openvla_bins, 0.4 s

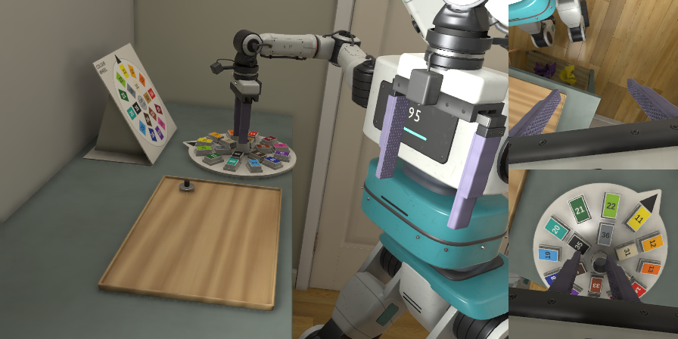R -39 -97 1360, -9 91 41, -28 -42 86, 48. L 214 29 622, -9 91 42, 40 41 -82, 128. Base. Camera 551, 8 -91 -41

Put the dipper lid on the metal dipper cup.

94 151 67 128 128 128 54 128 128 128 128 128 128 255 128 128 128
